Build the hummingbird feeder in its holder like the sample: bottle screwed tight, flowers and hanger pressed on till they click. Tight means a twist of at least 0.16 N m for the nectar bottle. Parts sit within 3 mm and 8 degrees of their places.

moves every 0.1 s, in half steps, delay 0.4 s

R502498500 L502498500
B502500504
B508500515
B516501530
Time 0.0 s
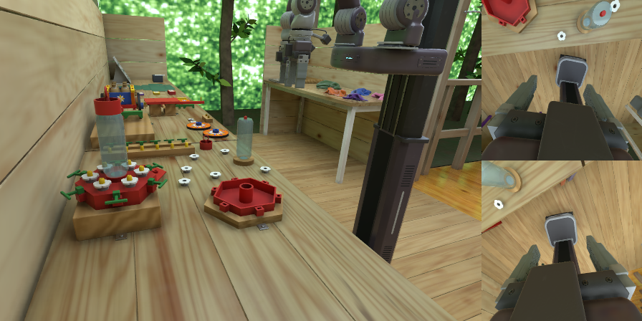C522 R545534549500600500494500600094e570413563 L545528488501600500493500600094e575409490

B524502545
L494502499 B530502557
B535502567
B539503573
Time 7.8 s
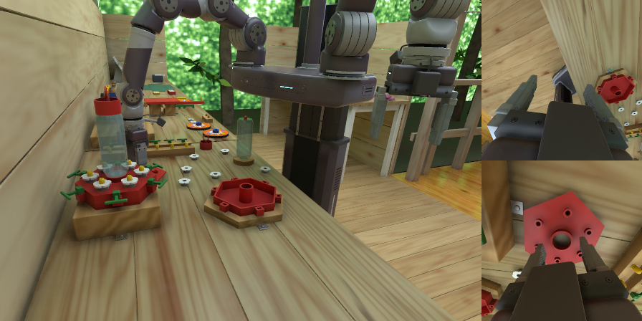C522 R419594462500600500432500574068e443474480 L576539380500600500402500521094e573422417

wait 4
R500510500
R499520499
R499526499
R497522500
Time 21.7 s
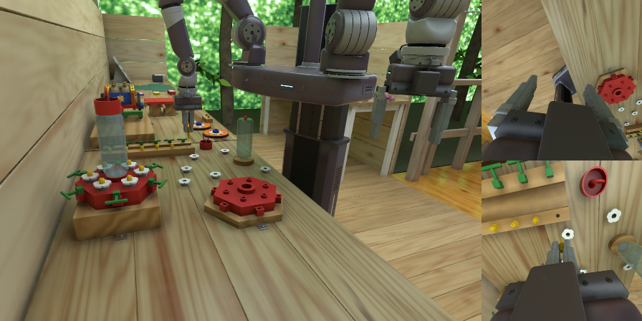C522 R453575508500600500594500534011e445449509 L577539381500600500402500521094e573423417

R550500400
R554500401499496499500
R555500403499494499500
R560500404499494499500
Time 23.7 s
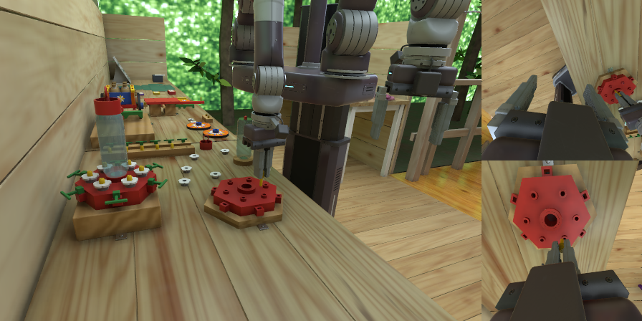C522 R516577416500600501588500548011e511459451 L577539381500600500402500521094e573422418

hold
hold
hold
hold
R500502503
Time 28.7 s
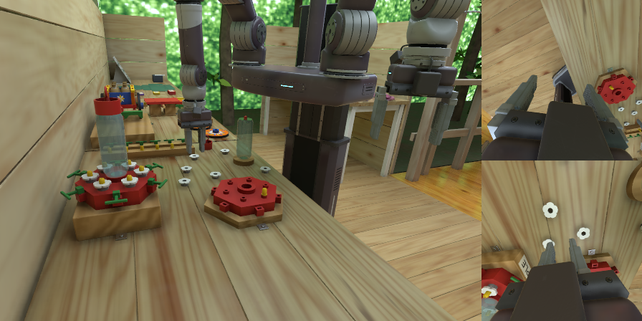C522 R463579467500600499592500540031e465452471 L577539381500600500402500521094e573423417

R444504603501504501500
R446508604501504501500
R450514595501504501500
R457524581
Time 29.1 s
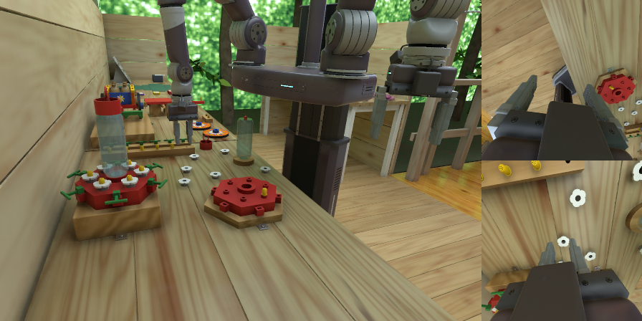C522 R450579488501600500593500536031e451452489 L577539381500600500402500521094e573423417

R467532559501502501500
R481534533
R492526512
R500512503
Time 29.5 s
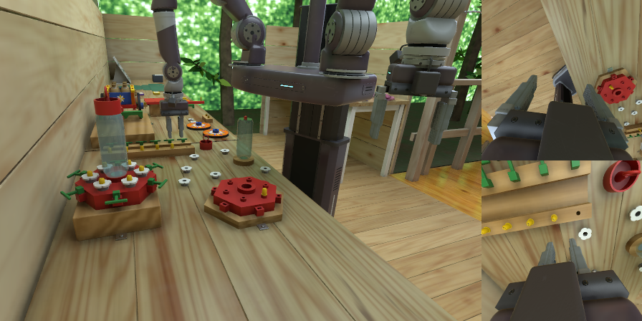C522 R439581508500600499594500534031e442454510 L576539381500600500402500521094e573423417

hold
hold
hold
hold
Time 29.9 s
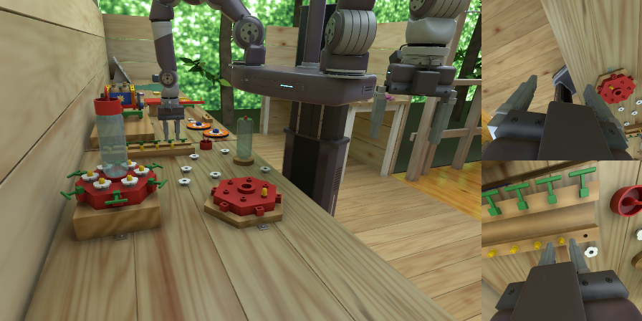C522 R435587517500600500594500533031e438460518 L576539381500600500402500521094e573423417

R499500501
hold
hold
hold
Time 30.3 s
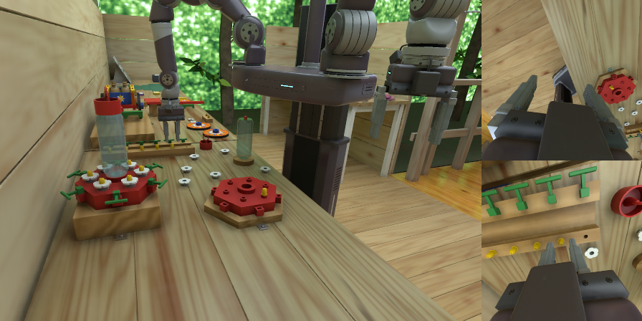C522 R435588517500600500594500533031e438461517 L576539381500600500402500521094e573423417

R500510497
R499524496
R500530497
R501526499
R500514500
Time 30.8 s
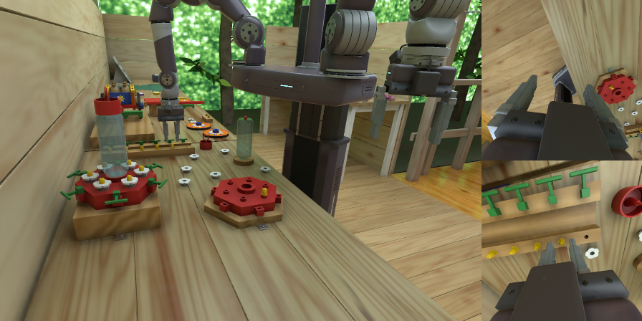C522 R435588517500600500594500533031e437461517 L576539381500600500402500521094e573423417

hold
R501498501
R501498501500500500470
hold
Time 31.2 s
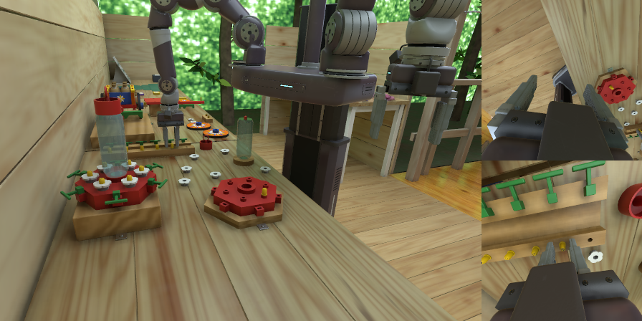C522 R434593516500600500594500533031e436466517 L576539381500600500402500521094e573423417

hold
hold
hold
hold
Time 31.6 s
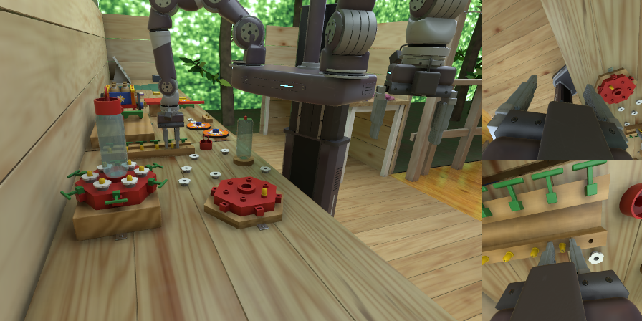C522 R434594516500600500594500533019e435467517 L576539381500600500402500521094e573423417

R501490501
R501478501
R501462501
R503450497
R509440489
R517436477
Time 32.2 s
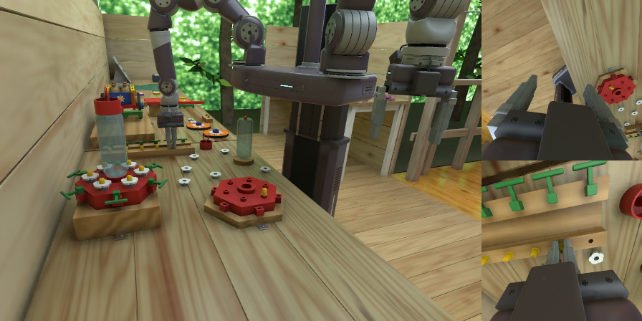C522 R434593516500600500594500533011e436466517 L576539381500600500402500521094e573423417

R533444452
R548456431
R559472416
R559484410
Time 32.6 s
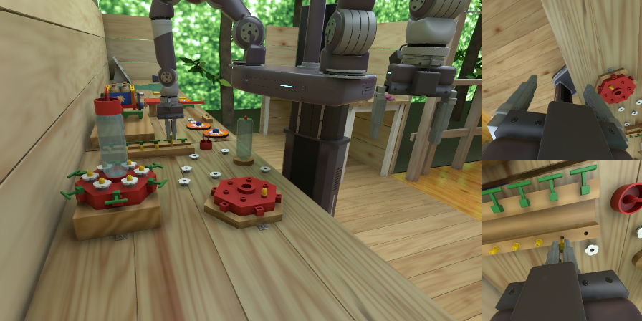C522 R435584515500600500594500533011e439457516 L576539381500600500402500521094e573423417

R562494407
R562498407
R564500409
R562500410
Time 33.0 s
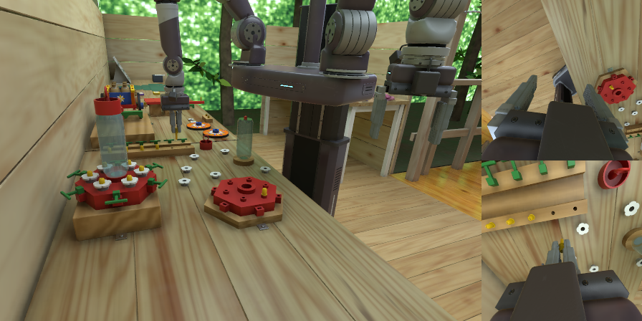C522 R443575502499600501594500533011e448448504 L577539381500600500402500521094e573423417

R562500410
R562500410
R561500409
R561500406
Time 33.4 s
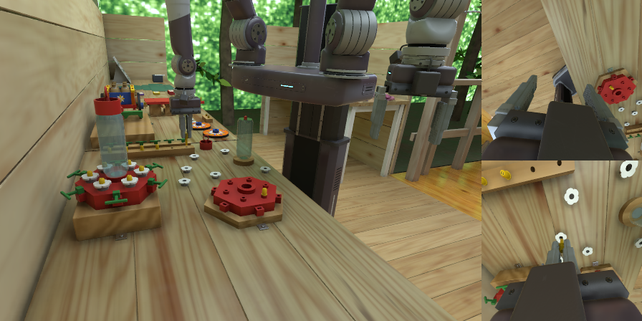C522 R456574482500600501594500533011e459447485 L577539381500600500402500521094e573423418

R561498406e570510459
R561498403e571512466 Le499500496
R561498403
R564498406
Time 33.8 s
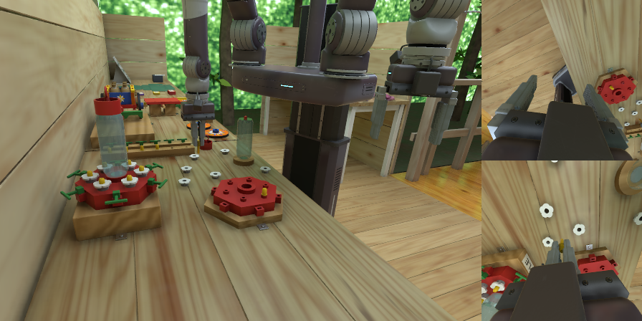C522 R469574463500600500595500533011e473447471 L577539381500600500402500521094e573423418

R562502407
R561502406
R562504407
R562508410
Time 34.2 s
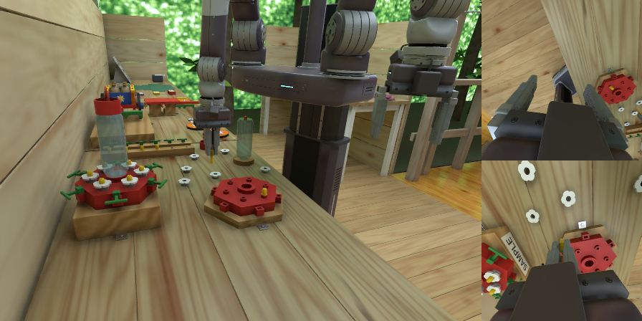C522 R482574443500600501594500533011e487449462 L577539381500600500402500521094e573422417

R554514422
R542520439
R525524465
R511524485
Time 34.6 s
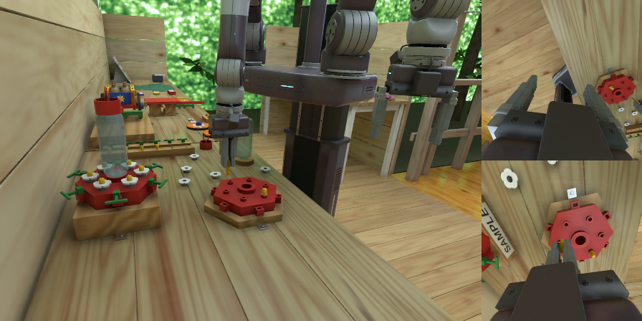C522 R495574424500600501594500533011e497455455 L577539381500600500402500521094e573422417

R503516497
hold
hold
hold
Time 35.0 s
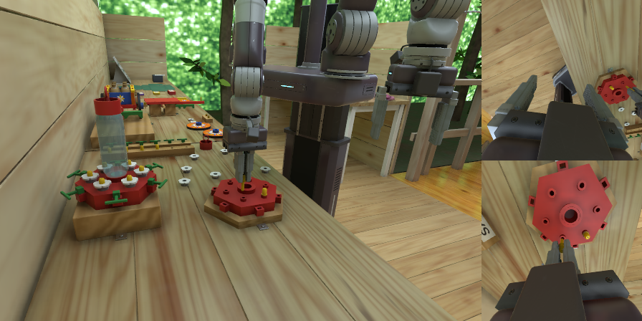C522 R503578411500600501594500533011e503463450 L577539381500600500402500521094e573422417

hold
hold
hold
R501502501
R500506500
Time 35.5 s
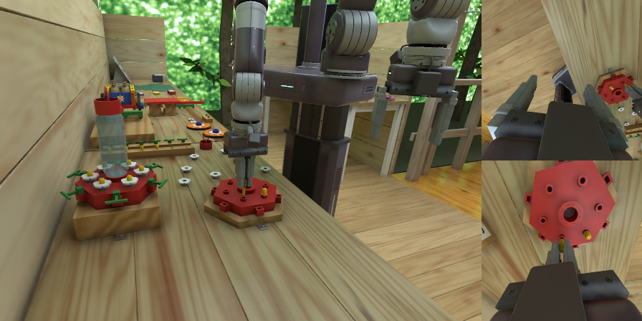C522 R504580410501600500594499533011e503465449 L577539381500600500402500521094e573422417

R500512500
R499514501
R500510503
hold
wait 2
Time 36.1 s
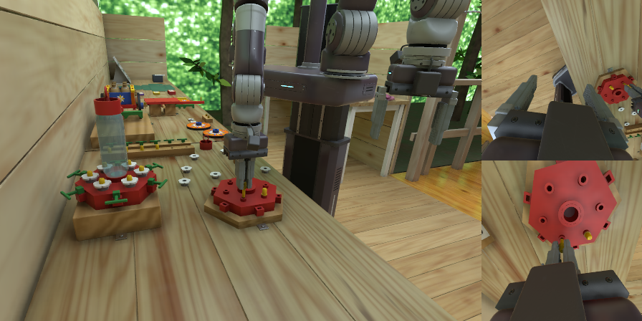C522 R504582410501600500594499533011e504467449 L577539381500600500402500521094e573422417

hold
R500510503
R500522503
R500526503
R501520501
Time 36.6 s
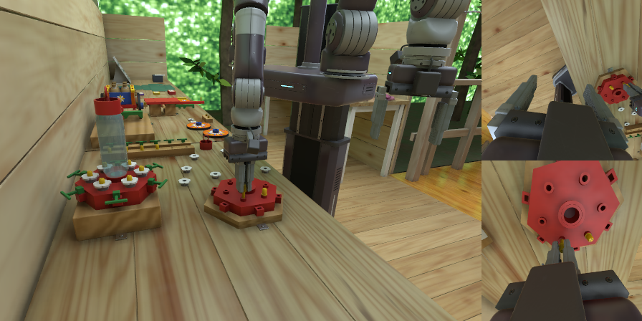C522 R504583410501600500594500533011e503468449 L577539381500600500402500521094e573422417

R501510501
hold
hold
R500500503500500500512
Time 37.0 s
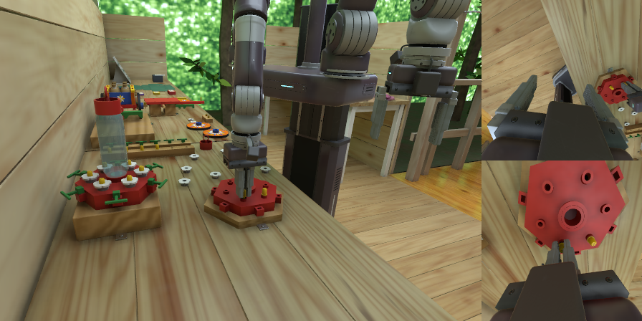C522 R504587410501600500594499533011e503471448 L577539381500600500402500521094e573422417

hold
hold
R500498503
R500494503
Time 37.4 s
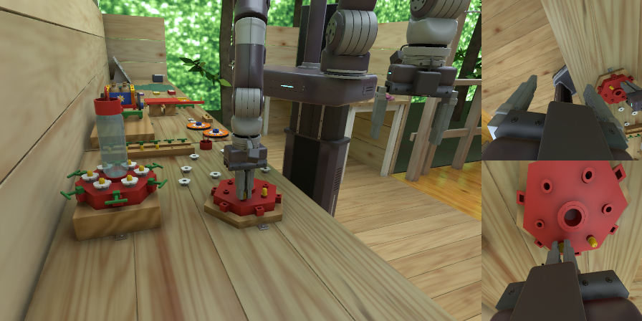C522 R504588410500600500594500533015e504472448 L577539381500600500402500521094e573422417

R500488503
R500482503
R500478503
R495472510
R486470520
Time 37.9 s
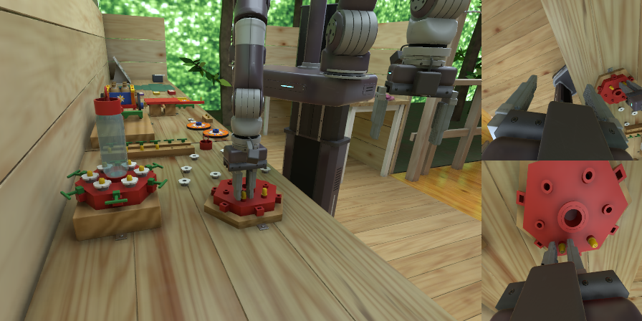C522 R504588410500600500594500533023e504472448 L577539381500600500402500521094e573422417

R469474541500500500508
R451478562
R439484579
R433490587
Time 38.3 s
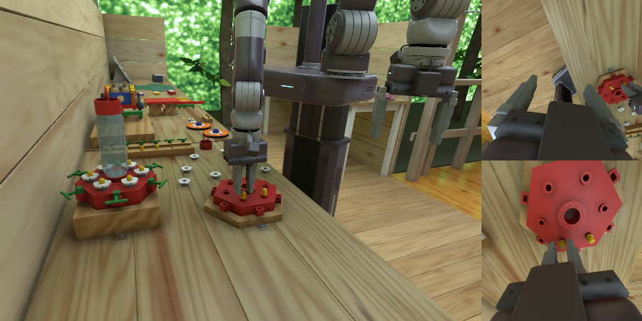C522 R504584410500600500594500533023e503468449 L577539381500600500402500521094e573422417

R431494591
R428498593
R428500593
R428500593
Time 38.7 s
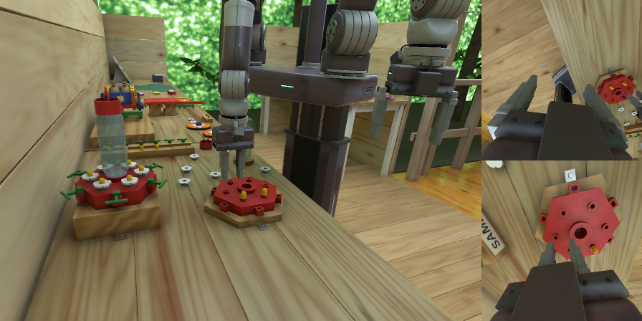C522 R494579421501600499594500533031e497460453 L577539381500600500402500521094e573422417

R428500593
R428500593
R428498593
R428498593e437498567 Le500502500
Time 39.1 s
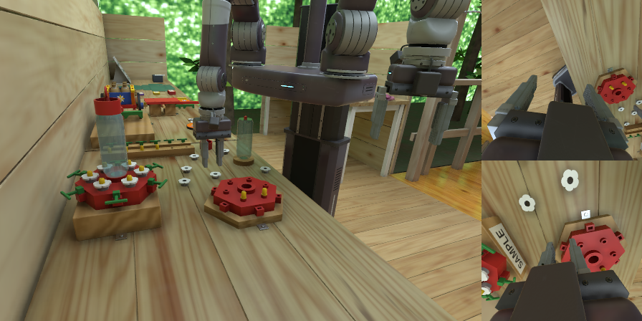C522 R479579440501600499594500533031e485455460 L577539381500600500402500521094e573422417

R428500593e440498574
R427500592e440500574
R428500593e440500577 Le497498497
R427498592e444502579
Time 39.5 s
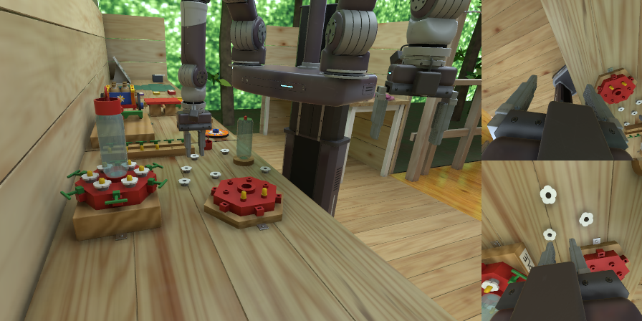C522 R464579458500600499594500533031e471453470 L577539381500600500402500521094e573422417

R425498590e448502581
R425500590e453504579
R425504593e454510581
R427508592e459516577
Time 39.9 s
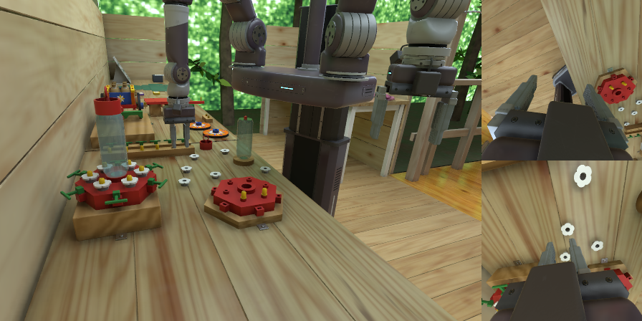C522 R450579477500600500594500533031e458453485 L577539381500600500402500521094e573423418

R433516587e463524570 Le500500503
R440526574
R457534554
R478536530
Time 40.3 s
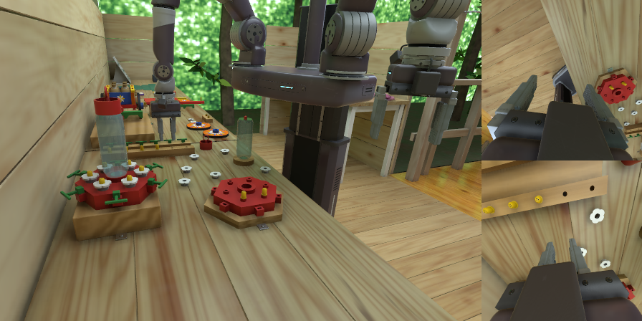C522 R434579496500600499594500533031e448454502 L576539381500600500402500521094e573422417

R492526512
R498512504
R499502501
hold
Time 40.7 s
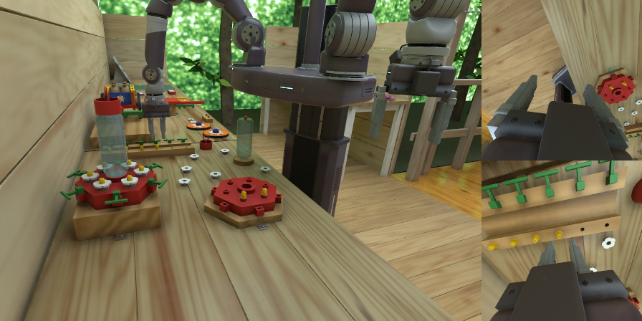C522 R422584511501600499594500533031e441460514 L576539381500600500402500521094e573423417

hold
hold
hold
hold
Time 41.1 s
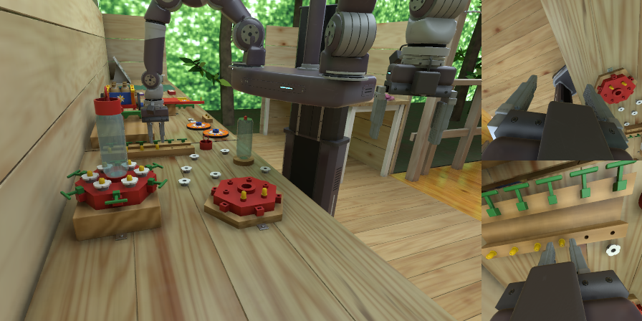C522 R421588512500600500594500533031e439464515 L576539381500600500402500521094e573423417

R501510499
R502522496
R502528496
R501524499
R503514500
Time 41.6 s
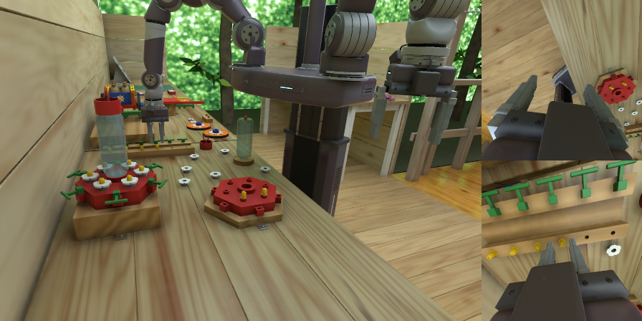C522 R421588512500600500594500533031e439464515 L576539381500600500402500521094e573423417

hold
hold
R501498501500500500470
hold
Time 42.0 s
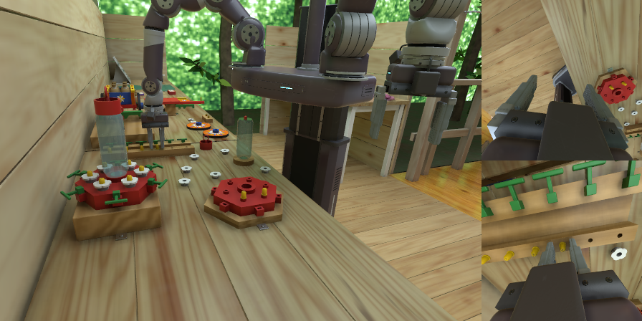C522 R421594511500600500594500533031e438468514 L576539381500600500402500521094e573423417

hold
hold
hold
hold
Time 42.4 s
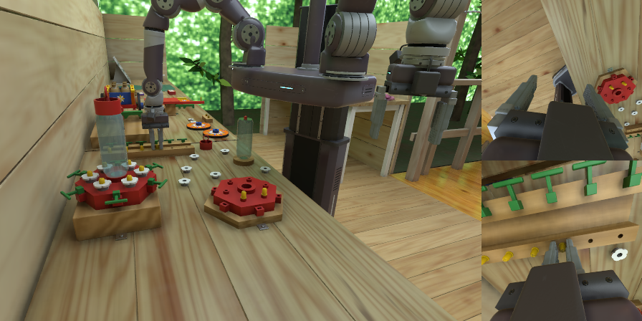C522 R421594511500600500594500533011e437469514 L576539381500600500402500521094e573423417

R501488501
R501476501
R501462501
R504450499
R512442492
R524438482
R546444464500498500500
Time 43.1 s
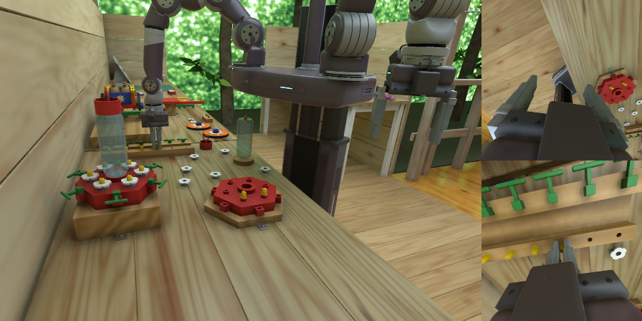C522 R421592511500600500594500533011e438467514 L576539381500600500402500521094e573423417

R567458446
R580472434499496499500
R586484429499496499500
R591494427499494499500e551488436 Le500498500
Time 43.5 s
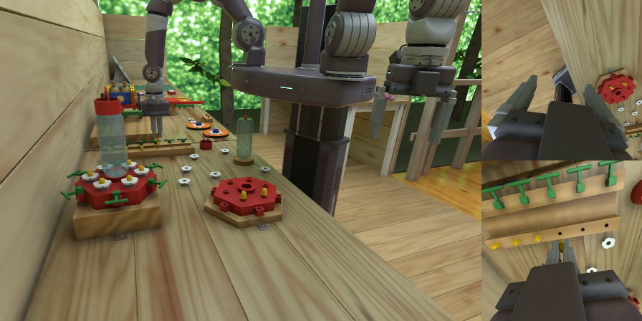C522 R423580509500600500594500533011e443456513 L576539381500600500402500521094e573423417

R591498427e566498439 Le500498500
R589498429500496497500
R586498429501496499500
R588498427500494500500
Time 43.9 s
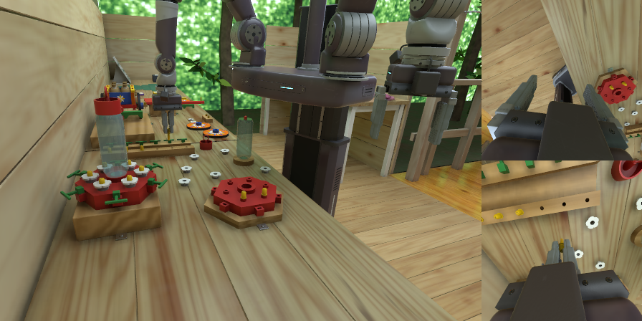C522 R438574497499600500594501535011e452448502 L577539381500600500402500521094e573423417

R587498426500494500500
R584496426499494499500
R585496424
R585496424499496499500
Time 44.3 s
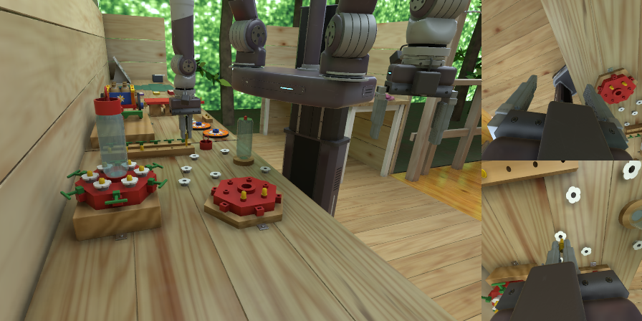C522 R457574482500600500592500538011e463447487 L577539381500600500402500521094e573422417

R587496423499494499500
R587498423499494499500
R585498424499496499500
R587498423499496499500
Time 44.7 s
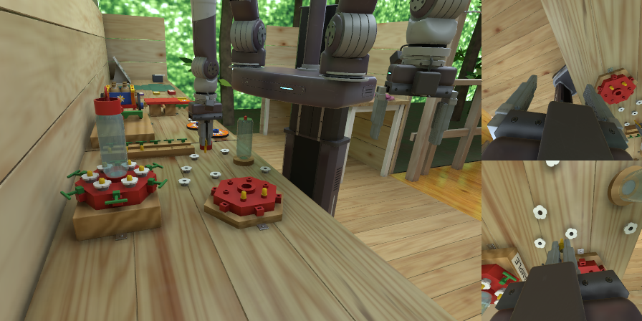C522 R475574467499600500591501542011e479447473 L577539381500600500402500521094e573422417

R587498423499496499500
R587500423499496499500e568540568 Le500498497
R585504421500496500500
R579508435501496504500
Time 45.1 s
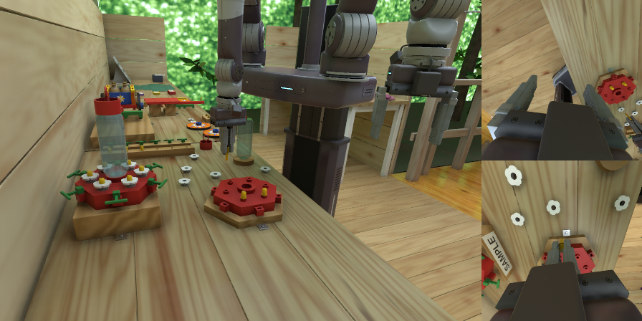C522 R493574452499600500589501545011e494447459 L577539381500600500402500521094e573422417

R570510446
R543522467
R518524484
R505518493
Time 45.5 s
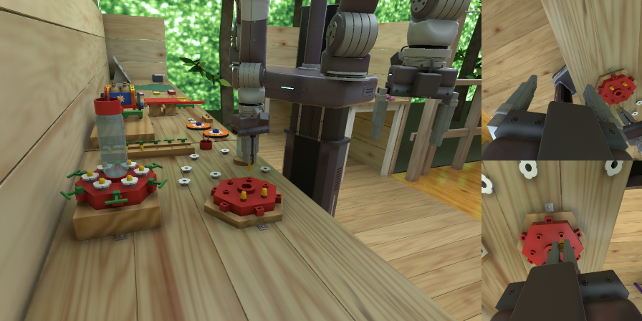C522 R510576437503600500588497547011e507451457 L577540381500600500402500521094e573422417

hold
hold
hold
R500498503
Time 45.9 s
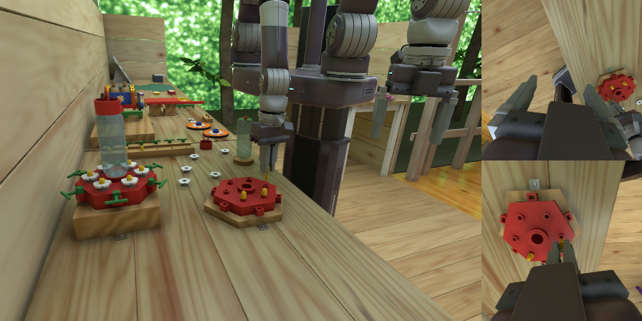C522 R520579430499600500588500548011e515459460 L577539381500600500402500521094e573422417

hold
hold
hold
hold
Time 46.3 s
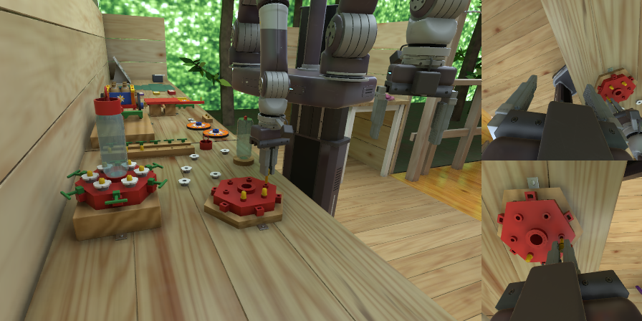C522 R520580429500600500588500548011e515460460 L577539381500600500402500521094e573422417

hold
R499502501
R497508503
R497514503
R500516503
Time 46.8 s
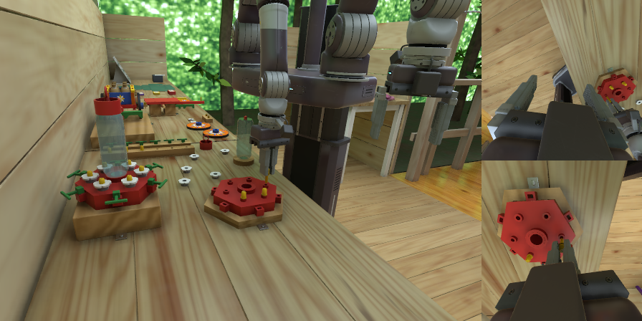C522 R520580429500600500588500548011e515460460 L577539381500600500402500521094e573422417

R500510503
hold
hold
hold
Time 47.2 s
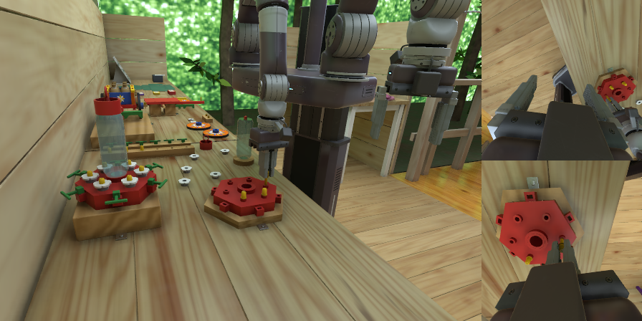C522 R520582429500600500588500548011e514462459 L577539381500600500402500521094e573422417

R500510503
R501522501
R501526501
R499520501
R499510501
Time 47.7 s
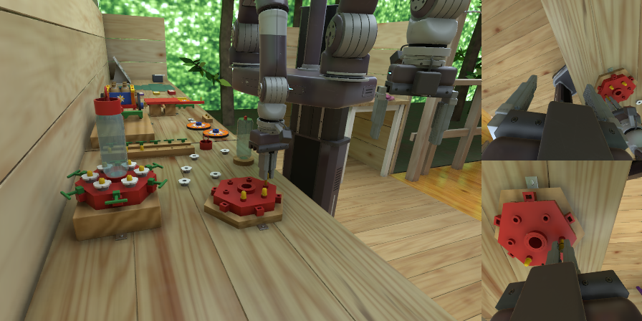C522 R520583429500600500588500548011e515463459 L577539381500600500402500521094e573422417

hold
R500502503
hold
R500502503500498500512
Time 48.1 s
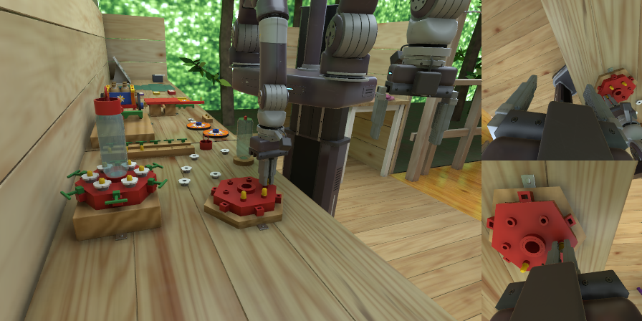C522 R520588429500600500588500548011e515467457 L577539381500600500402500521094e573422417

hold
hold
hold
hold
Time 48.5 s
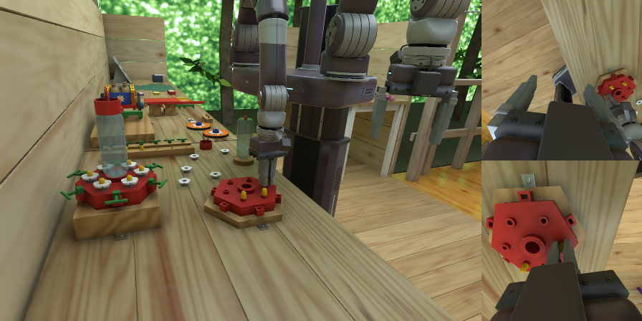C522 R520588429500600500588500548011e515467457 L577539381500600500402500521094e573422417

R500492503
R500484503
R499478501
R497476503
R488472511500502500500
